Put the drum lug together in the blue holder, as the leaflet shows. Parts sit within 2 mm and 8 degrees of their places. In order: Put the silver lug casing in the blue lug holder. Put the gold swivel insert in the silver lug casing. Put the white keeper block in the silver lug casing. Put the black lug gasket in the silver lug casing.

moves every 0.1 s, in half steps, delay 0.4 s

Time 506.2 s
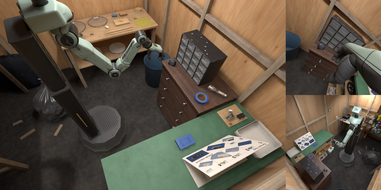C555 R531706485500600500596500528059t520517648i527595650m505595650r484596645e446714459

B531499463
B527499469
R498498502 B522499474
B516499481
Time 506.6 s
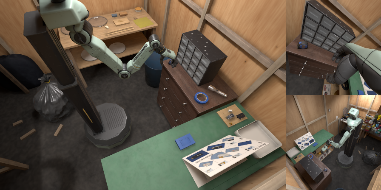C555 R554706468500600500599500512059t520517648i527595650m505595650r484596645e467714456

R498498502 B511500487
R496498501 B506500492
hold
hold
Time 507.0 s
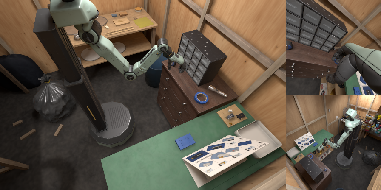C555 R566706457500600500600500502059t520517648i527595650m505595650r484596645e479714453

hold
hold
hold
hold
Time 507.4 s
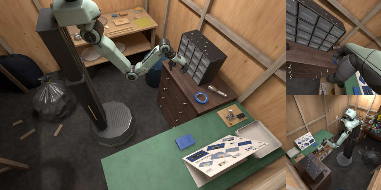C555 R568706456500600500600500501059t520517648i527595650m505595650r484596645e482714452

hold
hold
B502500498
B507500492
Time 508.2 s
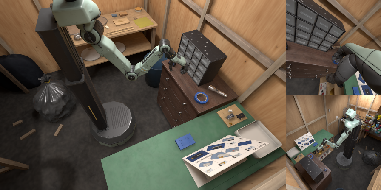C555 R568706454500600500600500500059t520517648i527595650m505595650r484596645e482714452

B542499456
B546498450
R502502498 B550498443
B553497440
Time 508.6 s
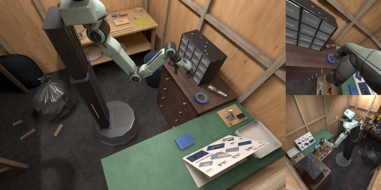C555 R577706444500600500600500492059t520517648i527595650m505595650r484596645e491714448

B555497436
B556497436
B556497437
B555497437
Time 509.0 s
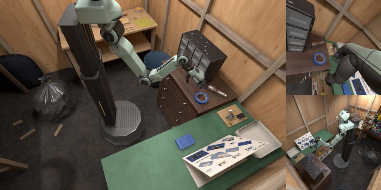C555 R597706419500600500597500475059t520517648i527595650m505595650r484596645e510714440

B552497439
B549497443
B545497449
B540498455
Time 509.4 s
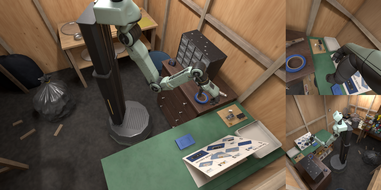C555 R612706387500600500590500456059t520517648i527595650m505595650r484596645e531714424

B535498462
R498498504 B529499468
B521499477
R499498503 B513499485
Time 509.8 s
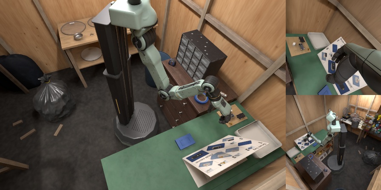C555 R619706357500600500581500441059t520517648i527595650m505595650r484596645e546714407

R498496504 B506499492
hold
hold
hold
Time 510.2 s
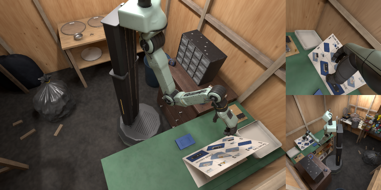C555 R621706341500600500575500434059t520517648i527595650m505595650r484596645e554714397

hold
hold
hold
hold
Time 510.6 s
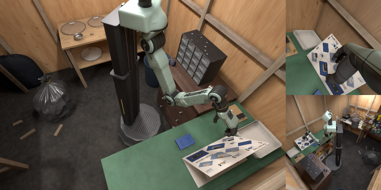C555 R621706341500600500575500434059t520517648i527595650m505595650r484596645e555714395

hold
hold
Rt500499500i500501500 B500500500
Rt500494501i499507501m500491497r500496499
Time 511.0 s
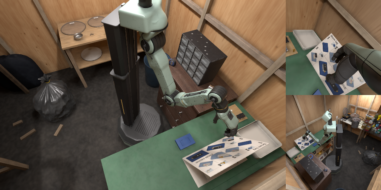C555 R621706340500600500575500434059t520517648i527595650m505595650r484596645e555714395

Rt499484501i496517501m501470479r500475489
Rt500476500i494521500m502460457r501457467
Rt500477498i494518498m502471449r503459449
Ri496513497m502488463r502479449
Rm501497487
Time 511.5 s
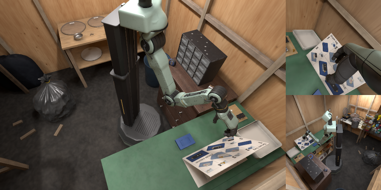C555 R621706340500600500575500434062t520513649i527600651m505589648r484593645e555714395

Rm500499494r501499490
Rt500499500r500500496
hold
R507502503500498500500t500507501i500492502
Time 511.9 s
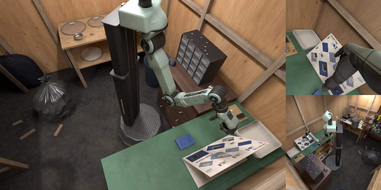C555 R621706340500600500575500434081t519489648i520623649m508553593r486548587e555714395

R526504513500492500500t500511501i500489501
R553508527500484500500t500511501i500487501
R582510541500480500500t500510500i500489500
R602512548500478500500t500510500i500490500
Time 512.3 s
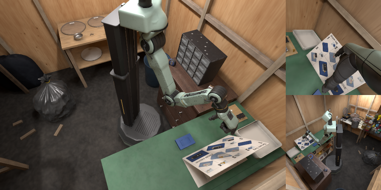C555 R621706340500600500575500434083t519487648i519625648m508552589r487548580e555714395

R610512553499478498500t500511500i500489497
R609510555500478497500t500509497i500489491
R609506555500478497500t500510491i501490486
R612506556499478498500t502510484i502491484
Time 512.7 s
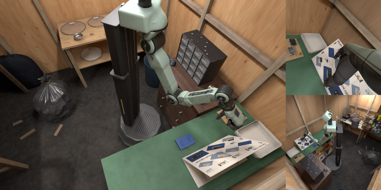C555 R635708347499600500583500444060t519501649i520608650m508552589r487548580e560712397

R614506555499478498500t502509483i501497492
R610506553500478497500t501504490i501498495
R596512547500480497500t500502498i500500499
R575518538500484497500t500504501i501496499m500500499r500500499
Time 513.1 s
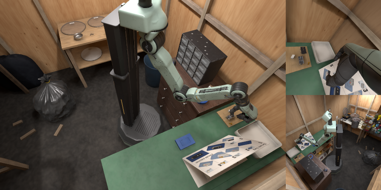C555 R660710359499600500591501459038t520516643i520593638m508552589r487548580e571707400

R548526523499488496500t500501498i500499499m501500500r500501500
R524528510499492496500t500501500i500498499
R508518504t501499498i500501500m500500501r500500501
hold
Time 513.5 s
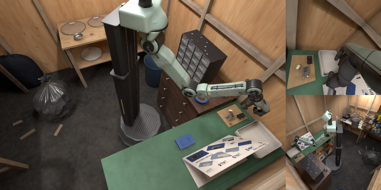C555 R682713370498600500596502474030t521522631i522590631m508552589r487548580e583698403

hold
hold
hold
hold
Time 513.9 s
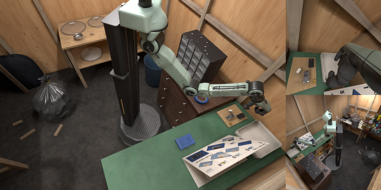C555 R687717373500600500598500479028t522523630i522588630m508552590r487549580e585697404

R499500498
hold
R499498498
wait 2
R500502500
R500510500e500510500
R500524500e500524500
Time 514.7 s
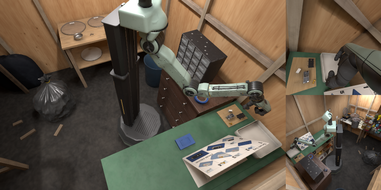C555 R687717373500600500598500478028t522523629i522589631m508552590r487548580e585697404

R500536500e500536500
R500546500e498542501
R500552500e497544502
R500546500e498542501
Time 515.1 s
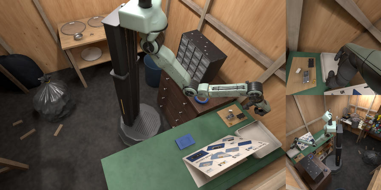C555 R687719372500600500598500478028t522523629i522589631m508552590r487548580e585698404

R500540500e500540500
R500536500e500540500
R500536500e500540500
R500540500e500540500
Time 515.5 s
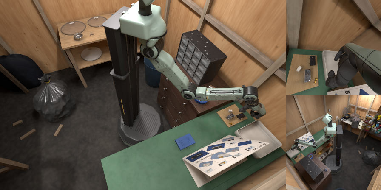C555 R687729372500600500598500478028t522523629i522589631m508552590r487548580e584707404

R500542500e500540500
R500538500e500538500
R500536500e500538500
R500534500e502538499
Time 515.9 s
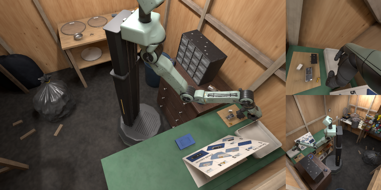C555 R687738372500600500598500478028t522523629i522589631m508552590r487548580e584716404

R500526500e504536499
R500512500
hold
hold
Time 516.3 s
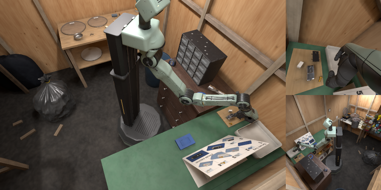C555 R687745372500600500598500478028t522523629i522589631m508552590r487548580e584724404

hold
hold
R495510506500520500500
R487520516500540500500
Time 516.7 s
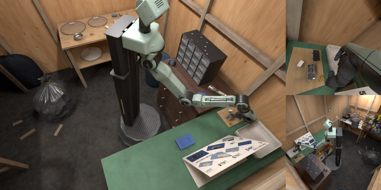C555 R687749372500600500598500478028t522523629i522589631m508552590r487548580e585729404

R479532529500556500500
R474538535500568500500
R472542537498570501500
R474540535498568501500
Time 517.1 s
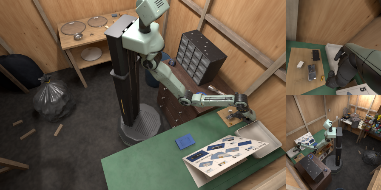C555 R686750373500600500595500468028t522523629i522589631m508552590r487548580e584730405

R479536529498558501500
R487530519498542501500
R492520510500522503500
hold
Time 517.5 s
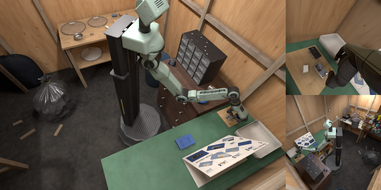C555 R680759381500600501568500427028t522523629i522589631m508552590r487548580e580737416

R500502500500502500500
hold
hold
R513518508
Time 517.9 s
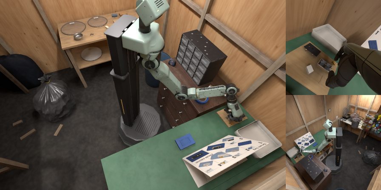C555 R678764384500600500547500412028t522523629i522589631m508552590r487548580e580738422

R525536514
R524544513
R515540507500498500500
R504524502
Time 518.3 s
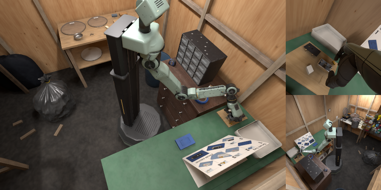C555 R678765384500600500546500411028t522523629i522589631m508552590r487548580e580738422

hold
hold
hold
Rt500501500i500498500
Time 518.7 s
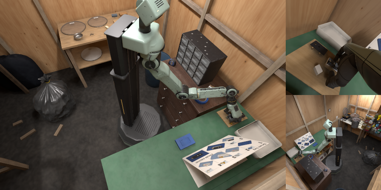C555 R682774387499600500547500412028t522523629i522589631m508552590r487548580e582737423

Rt500504500i501495500
hold
Rt500505500i501495500
Rt500504500i500495500
Ri500495500
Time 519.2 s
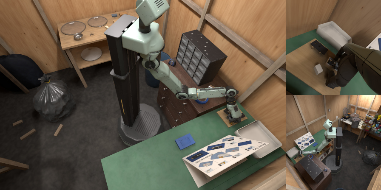C555 R682774387500600500547500412028t522523629i522589631m508552590r487548580e581737423

Rt500503500i500495500
Rt500503500i501495500
Rt500499500i500499500
Rt500501499i500497498m500500498r500500498
